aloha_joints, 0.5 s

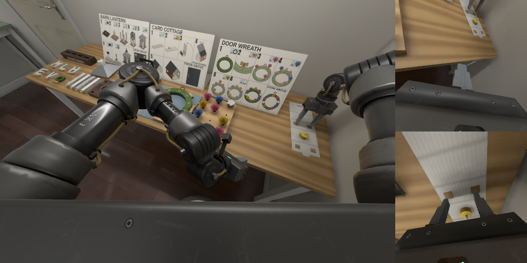R joints 94 23 131 42 72 43 42, 547 -553 814, -22 7 -97, -31 -95 0, 58. L joints 85 -10 -105 130 -53 -63 -11, 303 -166 885, 33 -74 -59, -73 -60 34, 0. Torso joints 668. Base. Camera 121 0 1351, 55 1 -83, 1 -100 0
[1.475, -0.173, -1.837, 2.276, -0.926, -1.104, -0.196, 0.00, 1.644, 0.396, 2.290, 0.736, 1.250, 0.759, 0.741, 0.53, 0.668, 0.000, 0.000, 0.000]

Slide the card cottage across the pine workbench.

[1.475, -0.172, -1.837, 2.277, -0.926, -1.105, -0.196, 0.00, 1.604, 0.413, 2.311, 0.711, 1.223, 0.738, 0.734, 0.53, 0.668, 0.000, 0.000, 0.000]
